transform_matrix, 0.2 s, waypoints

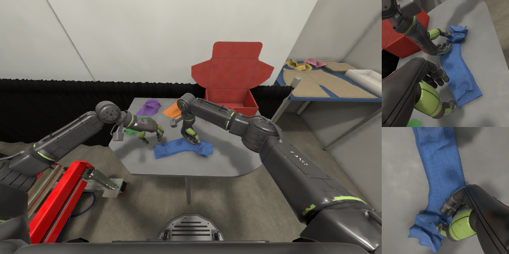R 483 -24 823, -37 -58 -72, 39 61 -69, 19, tips 15 30 124, 21 64 125, 4 64 125, -12 64 122, -27 66 109. L 452 177 879, 0 0 -100, -37 93 0, 40, tips 15 -19 124, 21 -75 125, 4 -74 125, -13 -75 122, -28 -77 109. Base. Head 0 48. Camera 102 2 1360, 67 0 -74, 0 -100 0
right matrix: -0.840 0.395 -0.372 0.483 0.542 0.606 -0.582 -0.024 -0.004 -0.691 -0.723 0.823; gripper: 0.019; thumb: 0.015 0.030 0.124; index: 0.021 0.064 0.125; middle: 0.004 0.064 0.125; ring: -0.012 0.064 0.122; little: -0.027 0.066 0.109
left matrix: -0.930 -0.368 -0.005 0.452 -0.368 0.930 -0.001 0.177 0.005 0.001 -1.000 0.879; gripper: 0.040; thumb: 0.015 -0.019 0.124; index: 0.021 -0.075 0.125; middle: 0.004 -0.074 0.125; ring: -0.013 -0.075 0.122; little: -0.028 -0.077 0.109
base: 0.000 0.000 0.000
head: -0.001 0.837

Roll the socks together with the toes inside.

right matrix: -0.840 0.470 -0.269 0.487 0.542 0.726 -0.423 -0.019 -0.004 -0.502 -0.865 0.839; gripper: 0.030; thumb: 0.015 0.023 0.124; index: 0.021 0.070 0.125; middle: 0.004 0.071 0.125; ring: -0.012 0.071 0.122; little: -0.027 0.073 0.109
left matrix: -0.930 -0.368 -0.007 0.452 -0.368 0.930 -0.007 0.177 0.009 -0.004 -1.000 0.879; little: -0.027 -0.077 0.109
base: 0.001 0.000 0.000
